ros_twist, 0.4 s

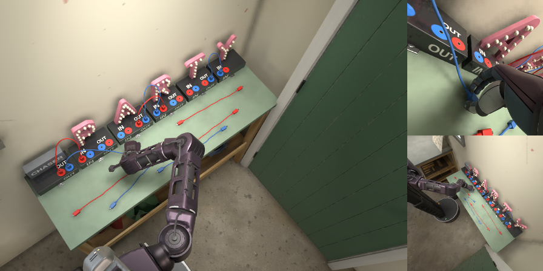R 508 -279 868, 2 -12 -99, 88 -47 7, 21, tips 13 23 104, 20 56 105, 5 57 105, -8 33 56, -18 33 50. Base. Camera -17 -51 2285, 26 -34 -90, -62 -78 11

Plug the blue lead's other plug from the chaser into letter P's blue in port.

twist: {linear: {x: 0.003, y: 0.001, z: 0.001}, angular: {x: 0.00, y: 0.00, z: 0.00}}
gripper: {position: 0.011}
thumb: {thumb_x: 0.000, thumb_y: 0.012, thumb_z: 0.000}
index: {index_x: 0.000, index_y: -0.014, index_z: 0.000}
middle: {middle_x: -0.001, middle_y: -0.008, middle_z: -0.001}
ring: {ring_x: 0.000, ring_y: 0.000, ring_z: 0.000}
little: {little_x: 0.000, little_y: 0.000, little_z: 0.000}
cmd_vel: {linear: {x: 0.000, y: 0.000}, angular: {z: 0.000}}
